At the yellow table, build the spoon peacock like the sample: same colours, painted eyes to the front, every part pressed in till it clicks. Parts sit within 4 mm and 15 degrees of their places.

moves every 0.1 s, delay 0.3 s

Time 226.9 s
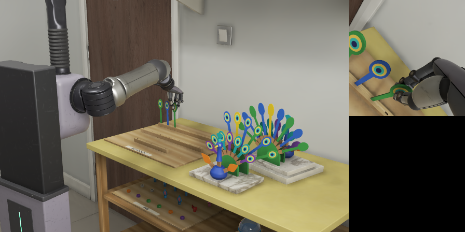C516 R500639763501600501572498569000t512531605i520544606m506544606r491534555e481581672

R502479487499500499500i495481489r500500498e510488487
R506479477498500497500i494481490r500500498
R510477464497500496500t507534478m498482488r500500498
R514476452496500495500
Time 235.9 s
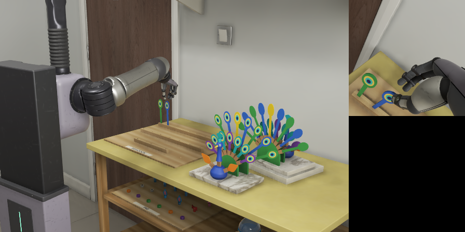C516 R492630771487598517573498568015t513526604i520553606m505552605r491534555e480580672

R499506500
R499513501
R500518501
R500519501t500504500i500495500m500497500
R499516501t500505500m500496500
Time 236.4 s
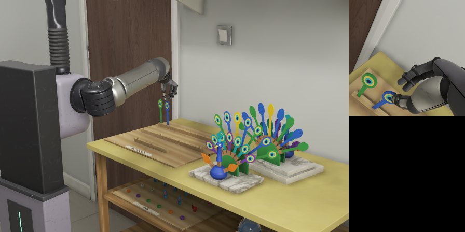C516 R492631771487598517573498568015t513526604i520553606m505552605r491534555e480580672

R499512501499500499500t500505500i500494500m500496500
R499508501t500505500i500494500m500496500
R499506500t500505500i500494500m500496500
R499504499500500500500t500505500i500495499m500496500
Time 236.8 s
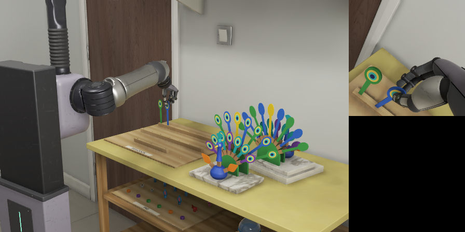C516 R492636772487598517573498568008t513529605i520549606m505549605r491534555e480583673

Rt500501500i500497499m500495500
R499496499t501509497i499494498m500497498
R499490499t503525488i497488495m499491494r500501498
R499484498t506537477i495481491m499486490r500500497
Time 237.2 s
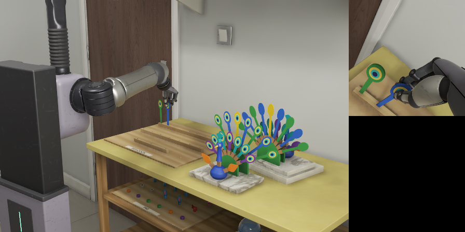C516 R492639772488598516573498568000t513532605i520544606m505546605r491534555e479584674

R500480495500500499500t506538475i494480489m499483489
R503479486498500498500i493479489r500500498e510487489
R507480476496500496500i494478488r500500498
R511480462494500494500r500500498
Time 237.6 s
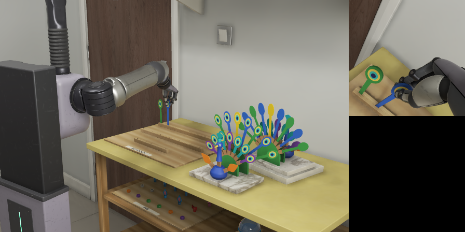C516 R492636772487598516573498568000t512535604i520543606m504545605r491534553e479583674

R514480451493499492500r500500498
R517480442492499490500
R518481437491499490500r500501498e525471453
R519483434490500489500e523475451
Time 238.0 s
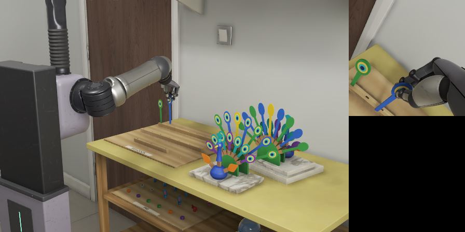C516 R495630764492599512573498568000t512535604i520543606m505545605r491534551e484578669

R519485433490500489500e521479450
R519487433490500489500t507536476r500501498e518482450
R520489433490499489500
R520491432489499489500
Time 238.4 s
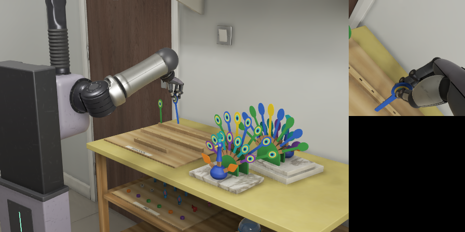C516 R501624744503600503572496569000t512535604i520543606m505545605r491535549e492568655

R520493432489499489500
R520496432489500489500
R520497432490500489500e509503446
R520499433490500489500
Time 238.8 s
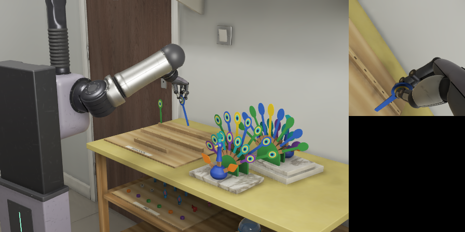C516 R508621723515599493571494570000t512535604i520543606m505545605r491536547e497563638

R520500433490500489500
R520502433489500489500
R520504433489500489500
R521506434489500489500
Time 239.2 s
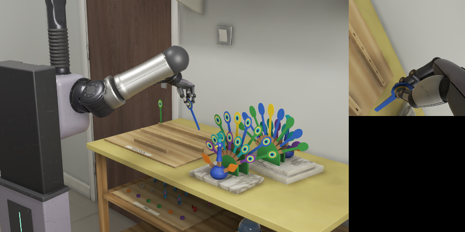C516 R514620704525595484570493571000t512535604i520543606m505545605r491536547e500562621

R520508437490500489500e500544442
R518509444492500490500e497549448
R515509453493500492500e495552455
R512509465495500494500
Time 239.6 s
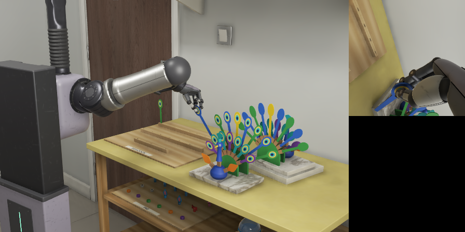C516 R523621679538588472569493572000t512535604i520543606m505545605r491536547e501568603

R509508475496500496500
R506506485
R503503492498500499500
hold
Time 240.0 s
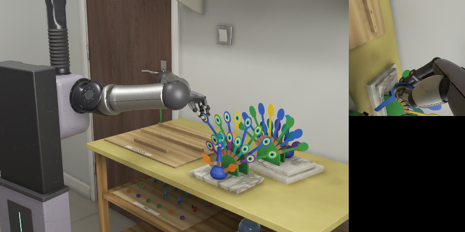C516 R527624666545583467568492573000t512535604i520543606m505545605r491536547e499584588

hold
hold
hold
hold
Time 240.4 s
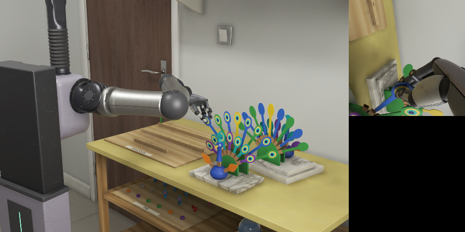C516 R529625661546582465568493573000t512535604i520543606m505545605r491536547e498591584

hold
R500499502
Rt508536476r500501500
R500500502
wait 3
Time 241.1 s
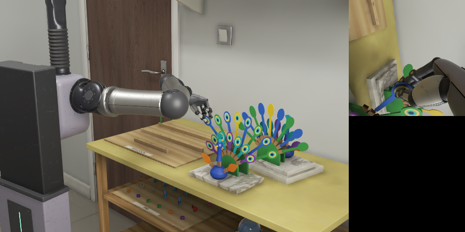C516 R529625662546581465568493573000t513535604i520543606m505545604r491536547e498590584

R499501501501501499500
R500502501501503498500
R501503500
R502504498
R504505496
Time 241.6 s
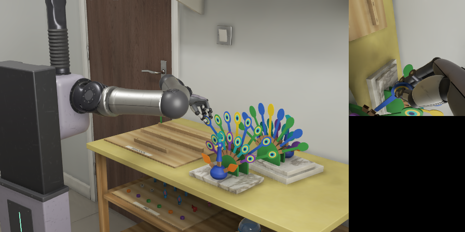C516 R529626662546581465568492573000t513535604i520543606m505545604r491537547e498590585

R504507495
R505507494
R506508494
R506509493
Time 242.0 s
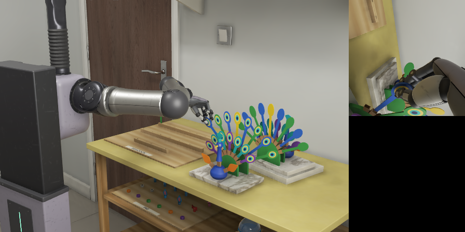C516 R530627661547581464570491571000t513535604i520543606m505545604r491537547e498590585

R506509493
R504506495
hold
R500500500
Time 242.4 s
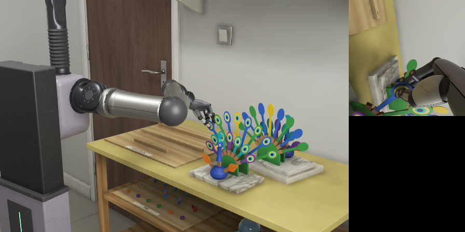C516 R532630659547581465570491571000t513535604i520543606m505545604r491537547e497595582

R497497503
R497496504
hold
hold
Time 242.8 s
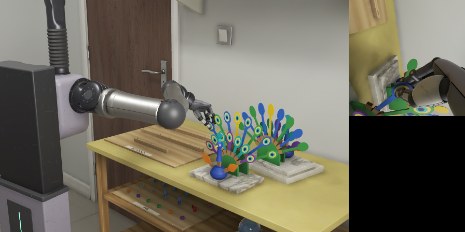C516 R532630659547581465570491571000t513535604i520543606m505545605r491537547e497597582

hold
hold
R498498502t504520491i497488495m499491495
R498499501t501500500i500499500m500499500
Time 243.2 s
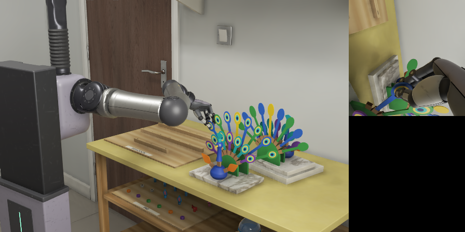C516 R532630659546581464570491571000t513535604i520543606m505545605r491537547e497595582

R498498502t500499500i500501500m500501500
R496497503t500498500i499503500m501503500
R493492506t500498499i500504500m500504499
R489487510t500494499i500510500m500507500r500499502
R487484514t500494499i500511499m500505500r500499504
R486484517501500501500t500496500i499509498r500499504
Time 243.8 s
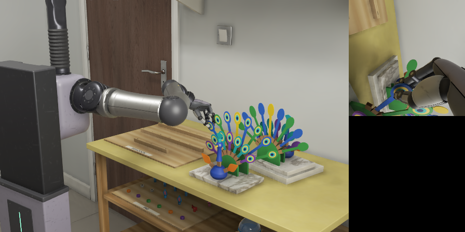C516 R532630659547581464570491571001t512532605i521544606m505546605r491537547e497594583

R485490523502500503500i500503499r500499505e506465522
R483495530504500505500t500500501r500499504e506464529
R480499542506500508500i500498500r500499504e507461539
R477500553509500510500e505459549
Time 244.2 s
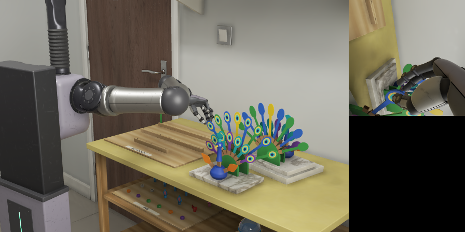C516 R529626663547581465570491571014t512526604i520553605m505552605r491535550e499586586

R475499562511500512500e503462554
R474498567512499513500e501469556
R474495569512499513500e499477555
R475493570513499513500
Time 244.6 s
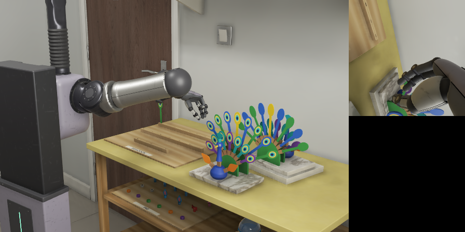C516 R523625674541586469571492570014t512526605i520553605m505553605r491534555e501574598

R476491570513499513500
R477489570513499513500
R478489570512499514500
R478489570512500514500
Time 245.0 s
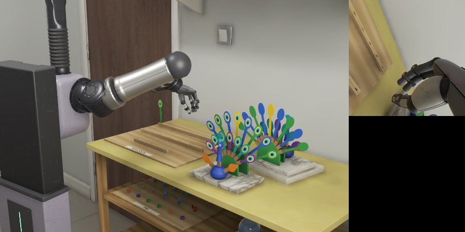C516 R515624696528594481571493570014t512526605i520553605m505553605r491534555e501565615

R477490570513500513500e490504547
R477492569513500513500e490509547
R476495569513499513500e488512546
R476498569513499513500e486515547
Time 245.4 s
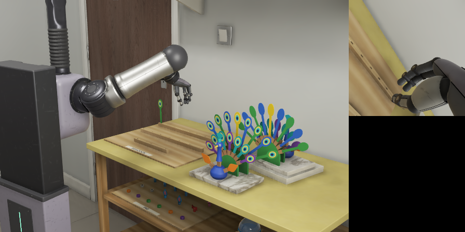C516 R508621718514599493572494569014t512526605i520553605m505553605r491534555e498562632

R474502569513499513500e483518547
R473505568513500513500e481522547
R472510567513500513500
R472514565512500513500
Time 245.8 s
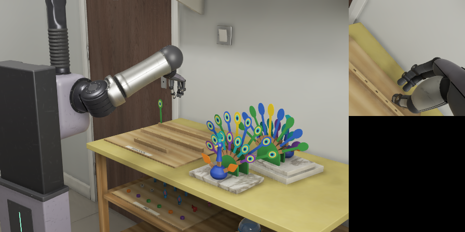C516 R501619740500600507573496569014t512526605i520553605m505553605r491534555e495565647

R473518560512500512500
R474520554511500511500
R479520543509500508500
R484518532507500506500
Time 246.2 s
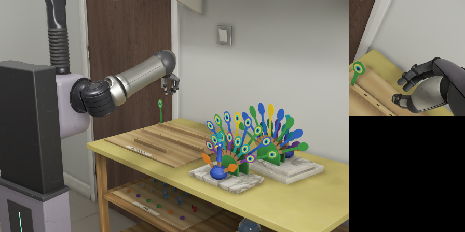C516 R492622762485597520573497568014t512526605i520553605m505553605r491534555e488572662

R490512519
hold
hold
hold
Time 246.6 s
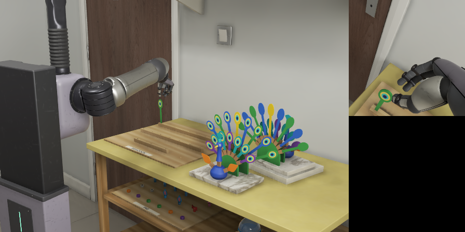C516 R485628778475592529573498568014t512526605i520553605m505553605r491534555e479581673

R499500499
hold
hold
hold
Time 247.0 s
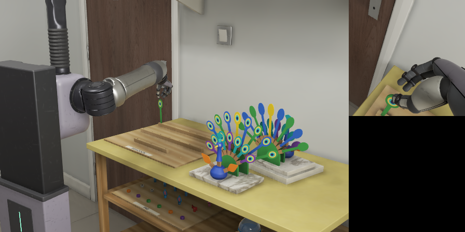C516 R484630780474591531573498568014t512526605i520553605m505553605r491534555e478584675

hold
hold
R499498499
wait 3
R499506499
R499513499
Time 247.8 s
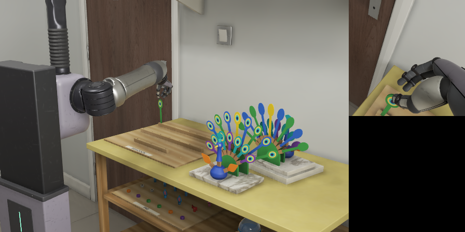C516 R484630780474591531573498568014t512526605i520553605m505553605r491534555e478583675

R499519500
R499520500t500505500i500497501m500497501e500512502
R498516500i500496501m500496501e500511503
R498512500t500506500i500495500m500496500e500509501
R499508500t500505500i500493500m500494500
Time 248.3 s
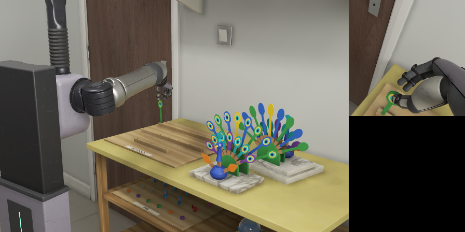C516 R484633780474591531573498568014t512526605i520553605m505553605r491534555e478585675

R499506500t500505500i500493500m500494500
R499505500t500505500i500494499
Rt501508497i499494498m500497498
R499496499t503525488i497489495m500491493r500500498
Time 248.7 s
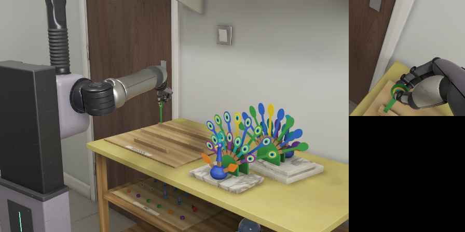C516 R484638780474591531573498568003t512532605i520548606m505548605r491534555e478588676

R499489499t506537476i495484491m499485489
R500482498t507540473i494482490m498484490r500500498
R501479494499500499500t507540473i493480489m498483490r500500498
R503479485497500497500t507538474m498482489r500500498
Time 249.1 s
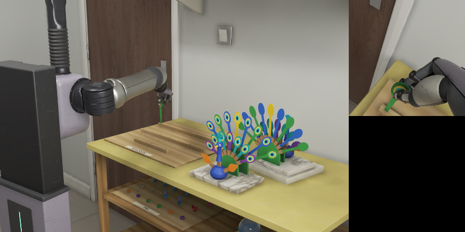C516 R484639781474591531573498568000t512533605i520542606m505544605r491534555e477588676

R506479474494500494500r500500498
R511479460491499491500t508538474m498481488r500500498e523470473
R515479448489499488500e527468466
R518482439488499487500r500500498
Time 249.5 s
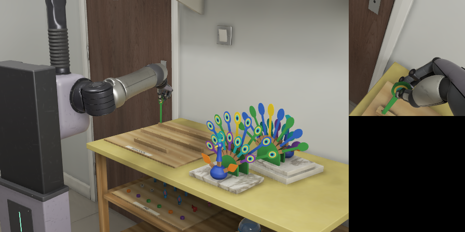C516 R484633779475592530573498568000t511535604i521543606m505545605r491534552e479585674

R519485434487500486500
R519490432487500486500t509538474r500501498
R520493431486500486500e519475455
R520497430486500486500e518480455
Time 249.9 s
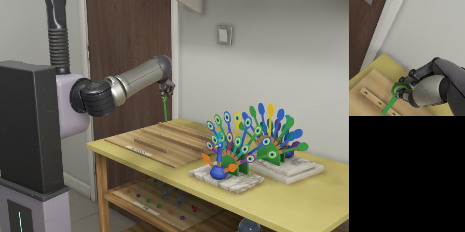C516 R489627765485597521573497569000t511535604i521542606m506545605r492534550e487575665

R521500430486500486500r500501499e516484455
R521504430487500486500e514487455
R521506431487499486500e513491455
R521508432487499487500
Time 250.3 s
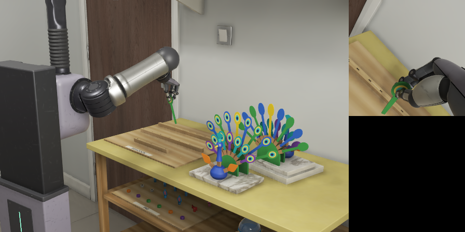C516 R496625743500600507572495569000t512535604i521542606m506545605r491535548e493566651

R522510432487500487500
R522512432487500487500
R522513433487500486500
R522513433487500486500e507508456
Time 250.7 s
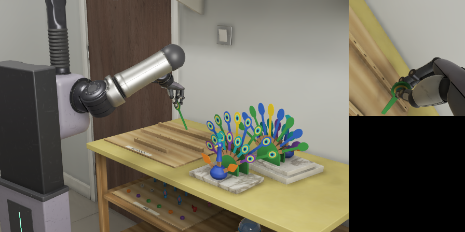C516 R503627721515599493571494570000t512535604i521542606m506545605r491536547e497563636

R523514434487500486500e507513456
R523514435486500486500
R523513437486500486500t510539473r500500499
R520511444488500487500
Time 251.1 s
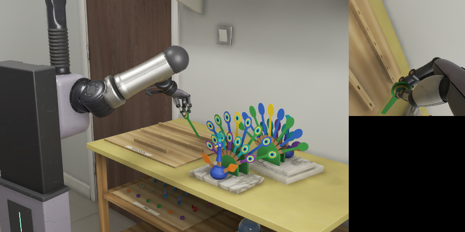C516 R511631699529594480570493571000t512535604i521542606m506545605r491536547e500563622

R518509452489500488500
R514507463492500491500
R512505472494500493500
R507503483496500496500
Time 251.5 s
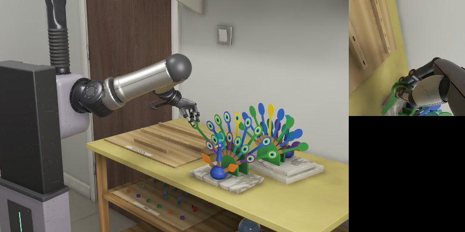C516 R519635678543585468569493572000t512535604i521543606m506545605r491536547e501568608

hold
hold
hold
hold
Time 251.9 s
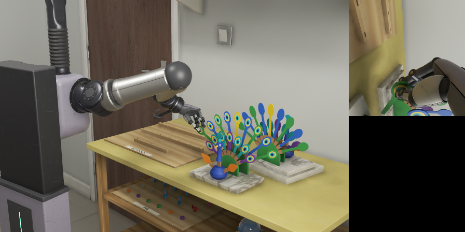C516 R524636668550578462568493573000t512535604i521543606m506545605r491536547e501572600

hold
hold
R500500502
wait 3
R499499500
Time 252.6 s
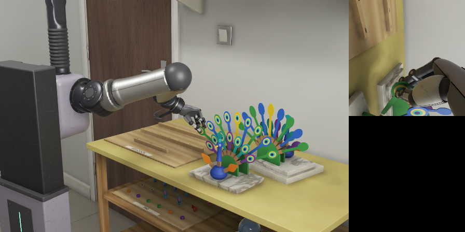C516 R524637667550577461568493573000t512535604i521543606m506545605r491536547e501572599

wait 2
R499500500501503497500
R500500500503506495500
R500500499504509493500
R501500499504509493500
